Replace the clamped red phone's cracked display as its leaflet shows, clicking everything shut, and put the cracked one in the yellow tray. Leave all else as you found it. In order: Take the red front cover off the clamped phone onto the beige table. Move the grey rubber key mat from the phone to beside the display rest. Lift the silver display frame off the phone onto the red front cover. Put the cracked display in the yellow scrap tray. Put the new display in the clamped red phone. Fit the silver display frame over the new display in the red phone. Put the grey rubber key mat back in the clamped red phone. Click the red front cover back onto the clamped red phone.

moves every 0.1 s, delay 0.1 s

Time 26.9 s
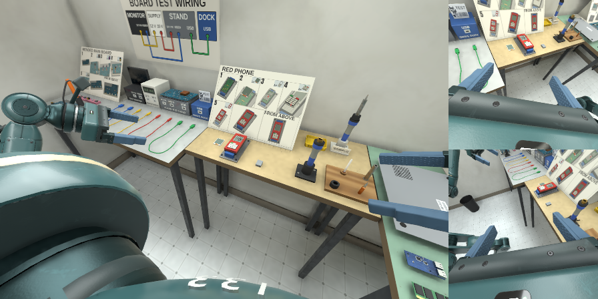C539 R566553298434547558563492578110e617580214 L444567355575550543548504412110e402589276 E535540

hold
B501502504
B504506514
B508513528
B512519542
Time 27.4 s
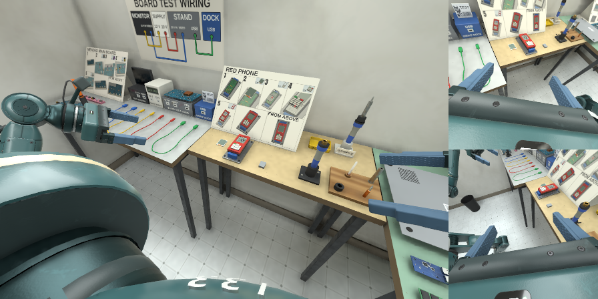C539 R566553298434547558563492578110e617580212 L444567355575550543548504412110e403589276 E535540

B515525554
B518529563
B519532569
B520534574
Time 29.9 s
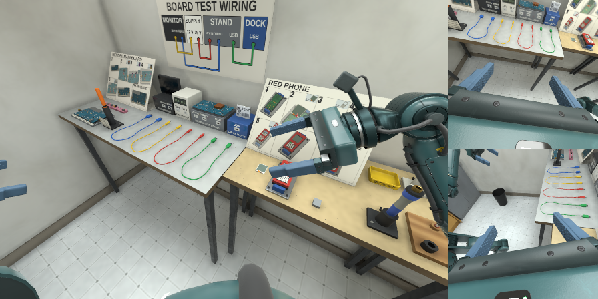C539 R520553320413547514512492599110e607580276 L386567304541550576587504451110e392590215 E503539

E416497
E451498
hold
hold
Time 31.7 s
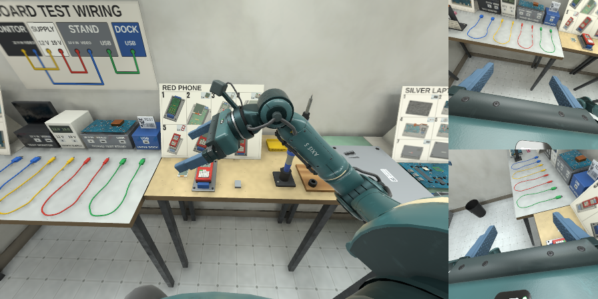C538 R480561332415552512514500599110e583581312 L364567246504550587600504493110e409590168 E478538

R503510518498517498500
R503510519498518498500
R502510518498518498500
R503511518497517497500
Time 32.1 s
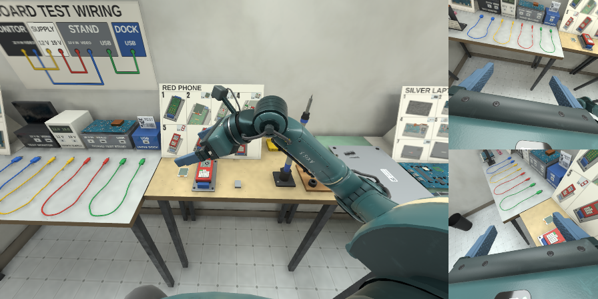C538 R481565339421554529536502593110e582582312 L364567246504550587600504493110e409590168 E478538

R503510518497517497500
R503510518498518498500
R503511519498518498500
R504513521498517498500
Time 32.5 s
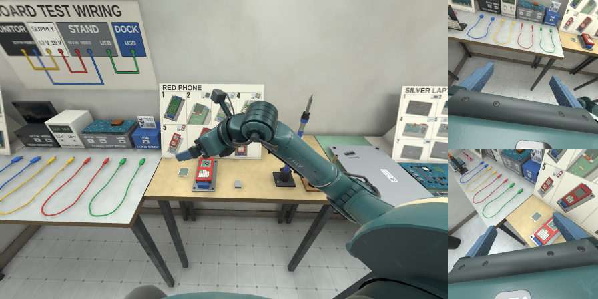C538 R482569347433558546559504581110e578584313 L364567246504550587600504493110e409590168 E478538

R504514521498517498500
R504514519498518498500
R503514518497518497500
R503513516497517497500
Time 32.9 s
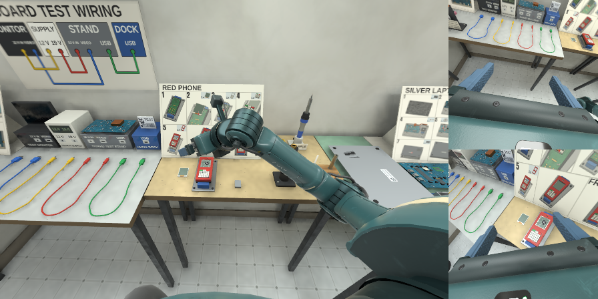C538 R484575356449562560578505562110e572586313 L364567246504550587600504493110e409590168 E478538

R503513514498517498500e485499504
R503514512498518498460e488494507
R503514512498518498460e488491509
R502513510498517498463e488490509
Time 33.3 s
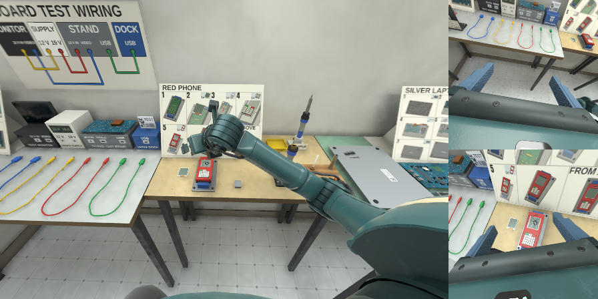C538 R485581362468566568592504539104e566585315 L364567246504550587600504493110e409590168 E478538

R502514508497517498500e488486511
R502513506497517498500e488483512
R502512504498516498500e488486510
R501510502498514498500e487489507
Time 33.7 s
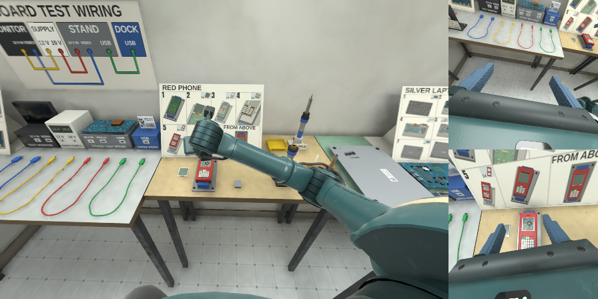C538 R486588366491569571599502511068e560578321 L364567246504550587600504493110e409590168 E478538

R501508501498510498500e490492505
R500505500499506499500e494494504
R500503499500503500500
hold
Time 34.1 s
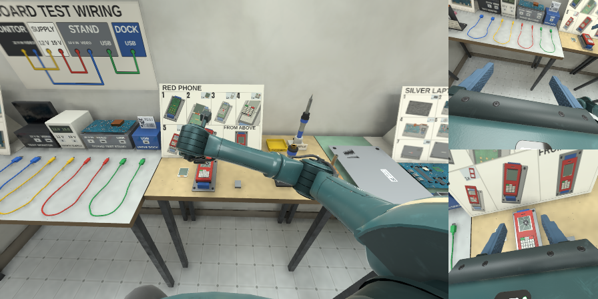C538 R486591367502571571600500498067e557576322 L364567246504550587600504493110e409590168 E478538

R500500500
hold
R500501501
R499507501e503497501
R499515501e505494503
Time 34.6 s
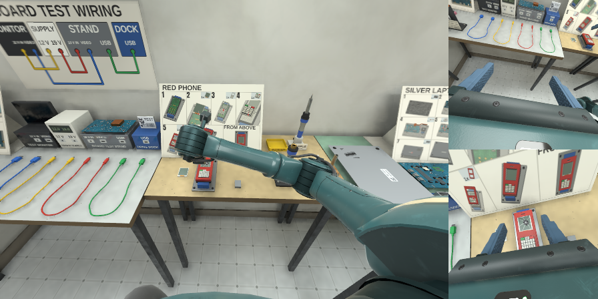C538 R486591367502571571600500497067e557576322 L364567246504550587600504493110e409590168 E478538

R499522502e506492504
R498526502499500501500e506492504
R498524502e504492503
R500521500e503493503
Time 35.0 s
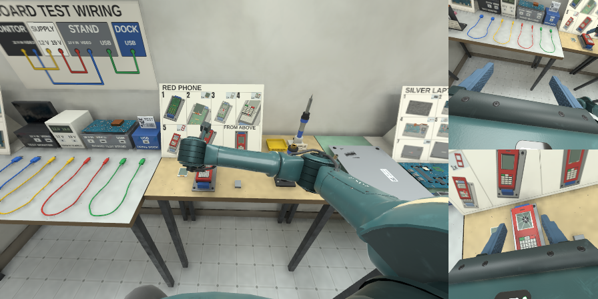C538 R485602368502571570600501497067e559572324 L364567246504550587600504493110e409590168 E478538

R500514500e502494503
R500509500e501496502
R500504500
hold
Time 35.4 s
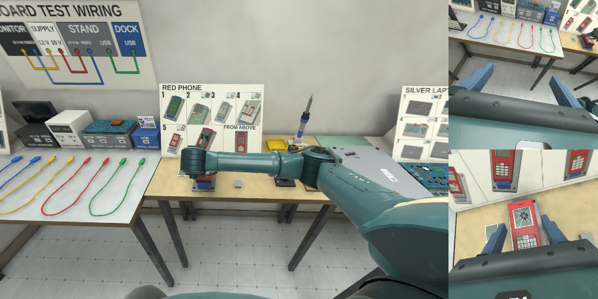C538 R485607368501571570600501497067e560570325 L364567246504550587600504493110e409590168 E478538

hold
R500500500500500500476
hold
hold
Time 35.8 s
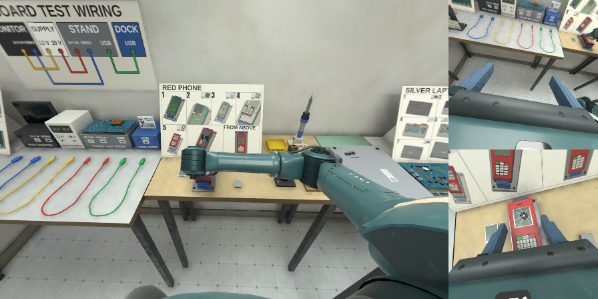C538 R485607368501571570600501497057e560570325 L364567246504550587600504493110e409590168 E478538

hold
hold
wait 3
R500494500
R500488500e500488505
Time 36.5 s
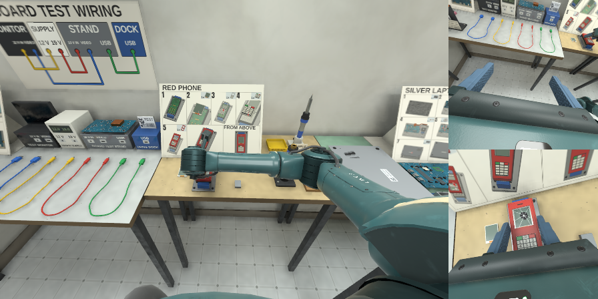C538 R485607368501571570600501497052e560570325 L364567246504550587600504493110e409590168 E478538

R500484499e500485506
R500487500e500487505
R500492500
hold
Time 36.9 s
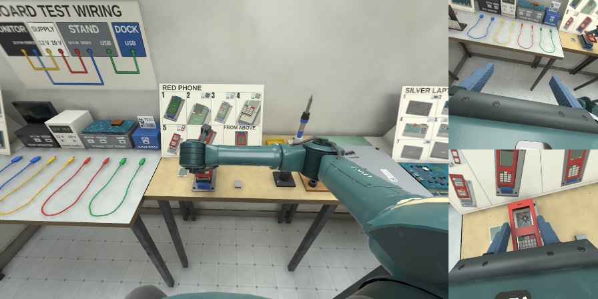C538 R485601368501571570600501497052e560565327 L364567246504550587600504493110e409590168 E478538

hold
hold
R492500500e492493503
R482500499e482488505
R471500498e471484505
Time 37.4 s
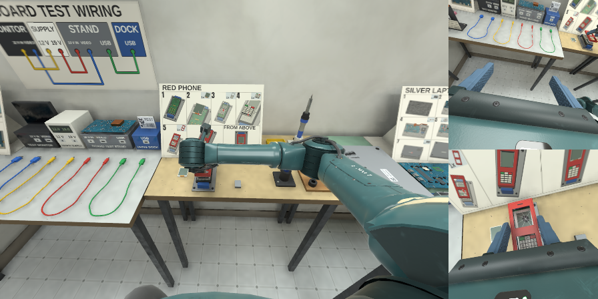C538 R483601368501571570600501497052e556562328 L364567246504550587600504493110e409590168 E478538

R462500496e462481504
R458499496e457482501
R456499496
R456500496
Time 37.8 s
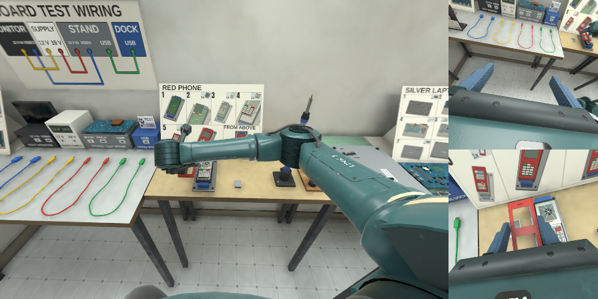C538 R467600366502571570600500497052e538556328 L364567246504550586600504493110e409590168 E478538

R457501496
R460503497
R466507497e466497486
R478517498e476497489
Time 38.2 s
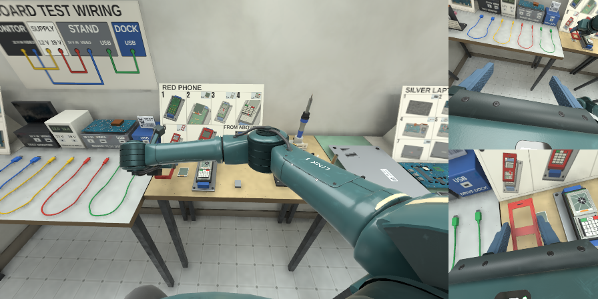C538 R451601365502571570600500497052e525556324 L364567246504550586600504493110e409590168 E478538

R488524499
R496525500
R499521500
R500515500
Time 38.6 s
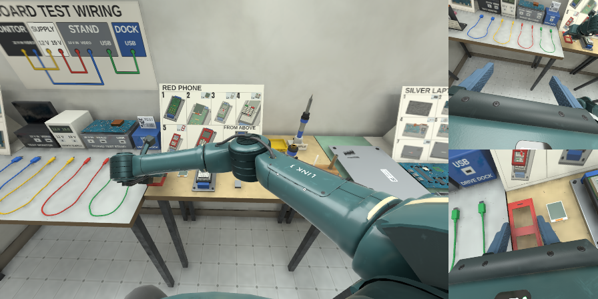C538 R444611364502571570600500497052e517559319 L364567246504550587600504493110e409590168 E478538

R500510499500500500515
R500505500
hold
hold
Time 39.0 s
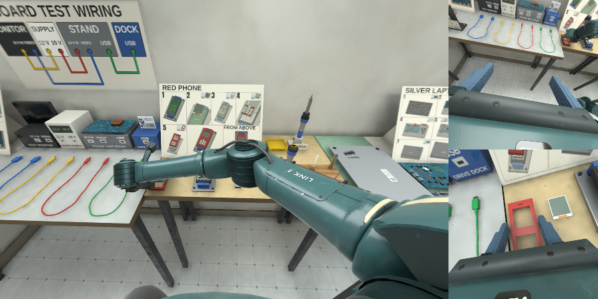C538 R444615364502571570600501497066e516560318 L364567246504550587600504493110e409590168 E478538

hold
hold
hold
R501500500
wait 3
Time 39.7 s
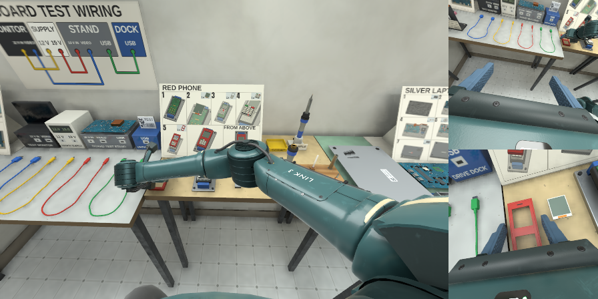C538 R444615364502571570600501497067e517560319 L364567246504550587600504493110e409590168 E478538

R500491500
R501482500500500500483
R505473500
R511470499
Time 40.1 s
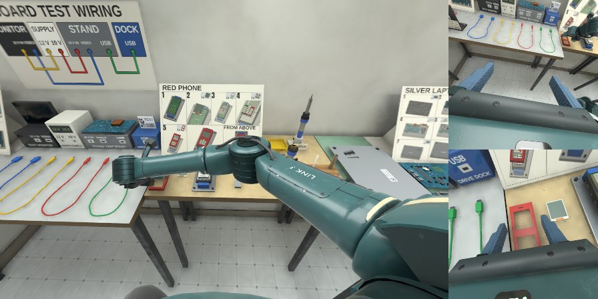C538 R445610364501571570600501497062e517558320 L364567246504550587600504493110e409590168 E478538

R523477498
R534487496
R541495496
R545498495499500500500
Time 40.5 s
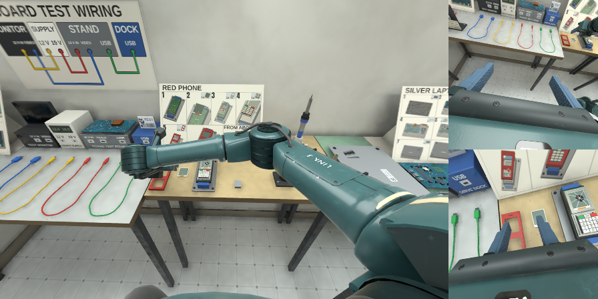C538 R456601363501571570600501498050e528554326 L364567246504550587600504493110e409590168 E478538

R547501494
R546501495
R541501495
R535501496
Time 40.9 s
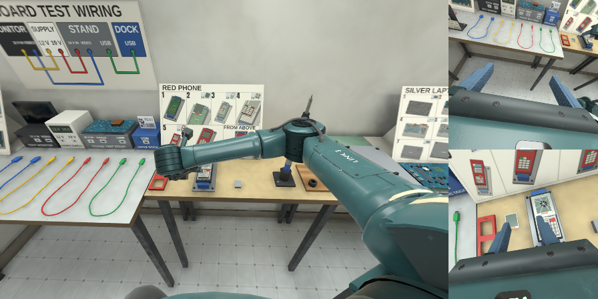C538 R475601361501571570600501498050e547553330 L364567246504550587600504493110e409590168 E478538

R526501497
R516501498
R508501499
hold
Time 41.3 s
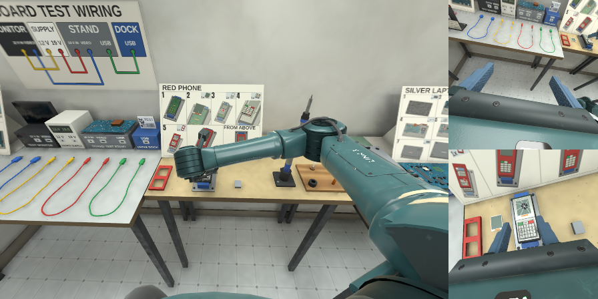C538 R485601359501572570600501498050e559553330 L364567246504550587600504493110e409590168 E478538

hold
hold
hold
R500506500e498500500
R500512500e499501500
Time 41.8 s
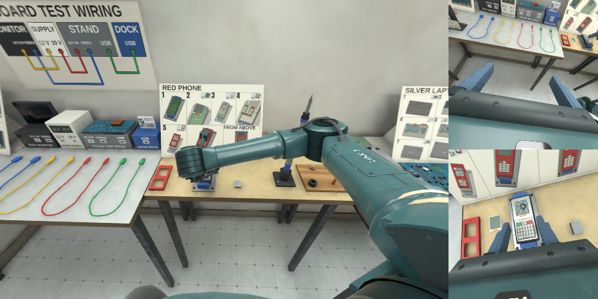C538 R485602359501572570600501498050e559553330 L364567246504550587600504493110e409590168 E478538

R500513500
R500510500
hold
hold
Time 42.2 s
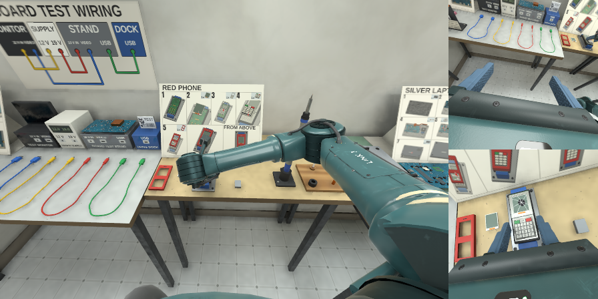C538 R485606359501572570600501497050e558554330 L364567246504550587600504493110e409590168 E478538

R500500500500500500479
hold
hold
hold
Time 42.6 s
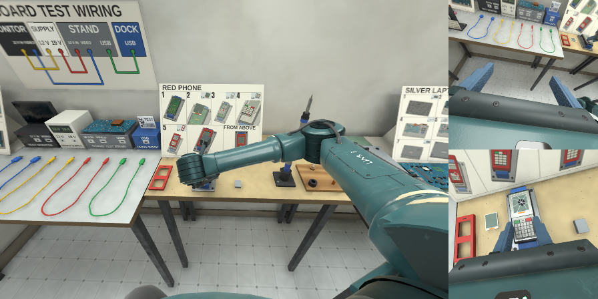C538 R485606359501572570600501497035e558555330 L364567246504550587600504493110e409590168 E478538

hold
hold
R500500500500500500492
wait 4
R500496500
R500493500
R500491500
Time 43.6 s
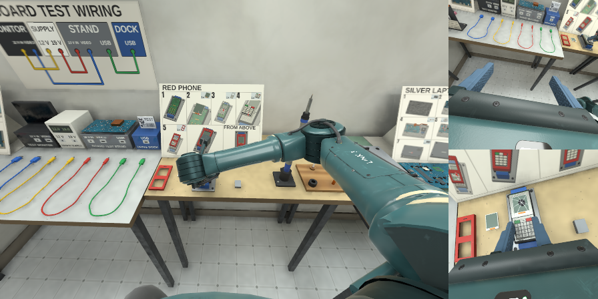C538 R485605359501572570600501497035e558554330 L364567246504550587600504493110e409590168 E478538

R500493500
R500496500
hold
hold
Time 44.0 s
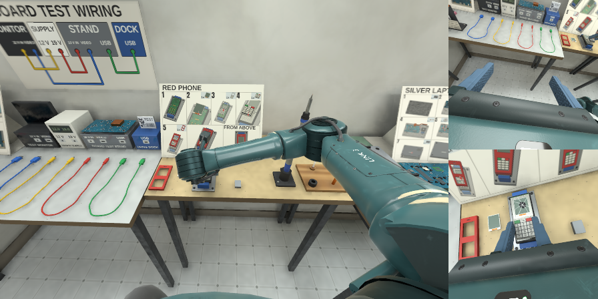C538 R485603359501572570600501498035e558553330 L364567246504550587600504493110e409590168 E478538

hold
R507499503
R516499507
R527499511
R535500514
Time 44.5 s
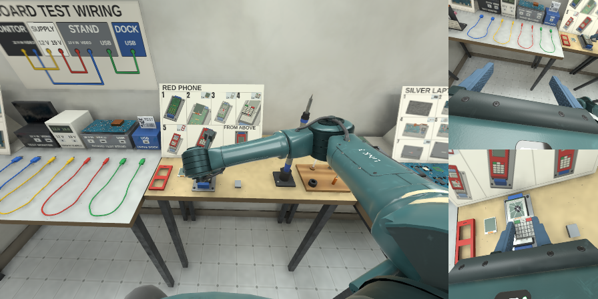C538 R492602362501572570600501497035e565552330 L364567246504550587600504493110e409590168 E478538

R537502515
R533505513
R524513509
R514521505
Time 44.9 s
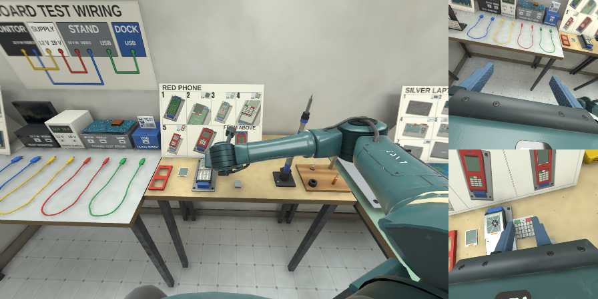C538 R505605368501572570600501497035e579552327 L364567246504550587600504493110e409590168 E478538

R506524502e502506498
R502520501
R500514500
R500510499500500500516
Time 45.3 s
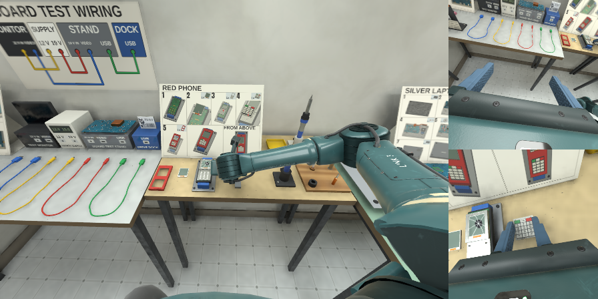C538 R507614368501572570600501497035e579555326 L364568246504550587600504493110e409590168 E478538

R500505500
hold
hold
hold
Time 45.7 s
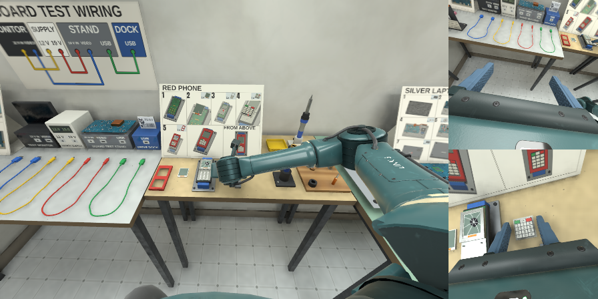C538 R507615368501571570600501497051e579556326 L364568246504550587600504493110e409590168 E478538

hold
R499491500
R498482500500500500508
R494474500
R488472500
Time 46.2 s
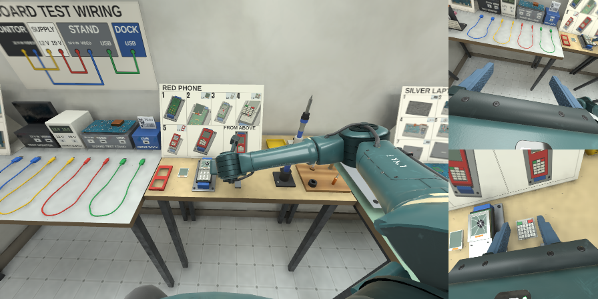C538 R506609368501571570600501497059e579553326 L364568246504550587600504493110e409590168 E478538

R475479500
R465489501501500500500
R463496501e464499508
R467499501
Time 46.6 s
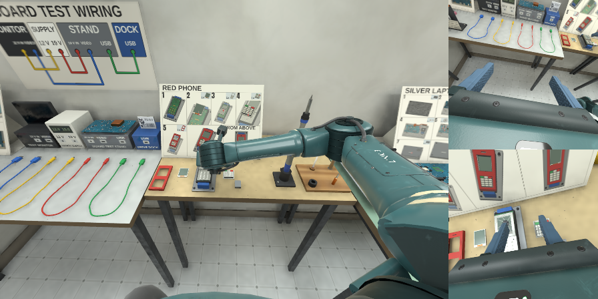C538 R493602368501571570600501497059e567552330 L364567246504550586600504493110e409590168 E478538

R476500500501500500500
R485501500
R492500500
hold
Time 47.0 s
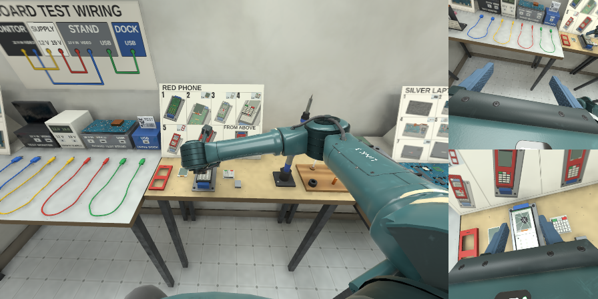C538 R485602368501570571600501497059e559552330 L364567246504550587600504493110e409590168 E478538

hold
hold
R501506500
R501512500
R500513500
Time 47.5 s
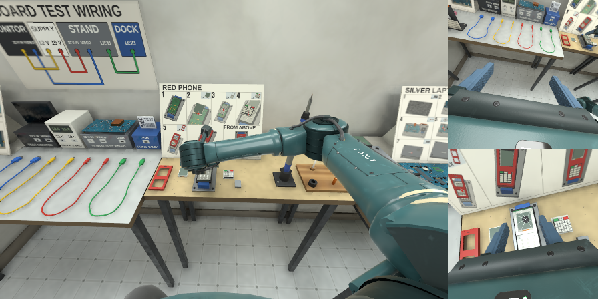C538 R485604368501571571600501497059e559554330 L364567246504550587600504493110e409590168 E478538

R499509500
hold
hold
R500500500500500500478
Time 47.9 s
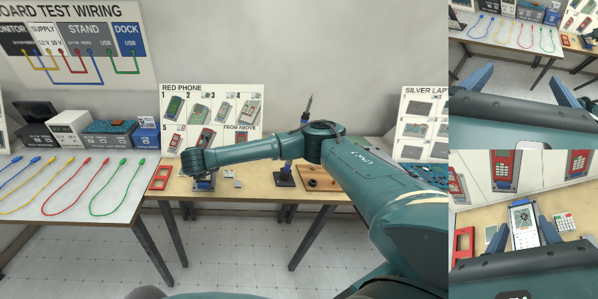C538 R485607368501570571600501497059e559555330 L364567246504550587600504493110e409590168 E478538

hold
hold
hold
hold
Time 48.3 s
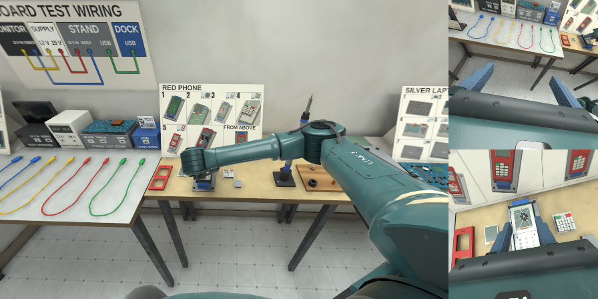C538 R485607368501570571600501497045e559555330 L364567246504550587600504493110e409590168 E478538

hold
hold
R500500500500500500490
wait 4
R500496500
R500491500
R500488500
R500490500
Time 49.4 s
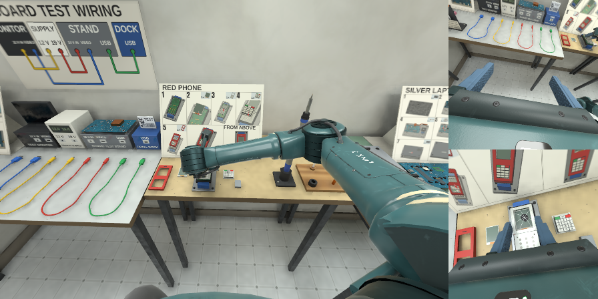C538 R485605368501570571600501497044e559554330 L364567246504550587600504493110e409590168 E478538

R500494500
hold
hold
R491500500
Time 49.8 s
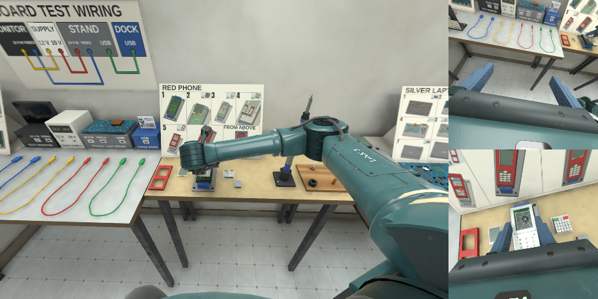C538 R485603368501571571600501497044e559553330 L364567246504550587600504493110e409590168 E478538

R479500499
R466500497
R458499497
R452499497
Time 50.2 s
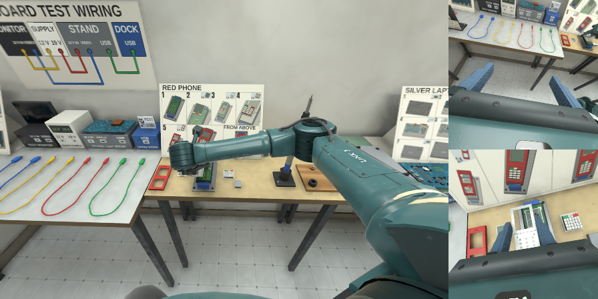C538 R475603368502571571600501497044e546554330 L364567246504550587600504493110e409590168 E478538

R451499496e451498491
R451499496
R454500497
R463508497
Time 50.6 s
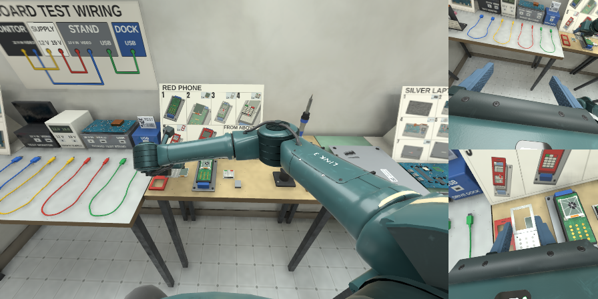C538 R454602366502571571600500497044e525554324 L364567246504550586600504493110e409590168 E478538

R474515498
R487520499
R496522499
R500518500
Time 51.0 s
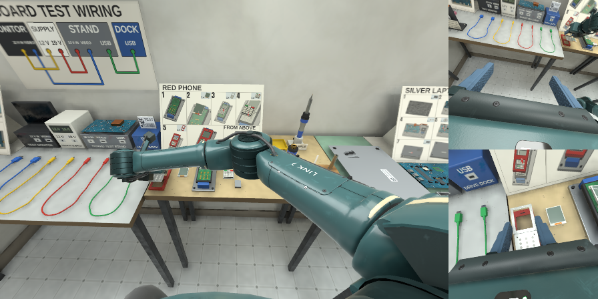C538 R444609365502571571600500497044e517558320 L364567246504550586600504493110e409590168 E478538

R500512500500500500515
R500506500
hold
hold
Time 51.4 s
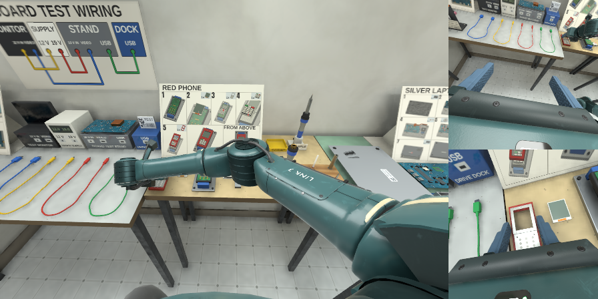C538 R444613365502570571600501497059e517559319 L364567246504550587600504493110e409590168 E478538

hold
hold
R500492500
R502483501500500500489
R507476502499500500500
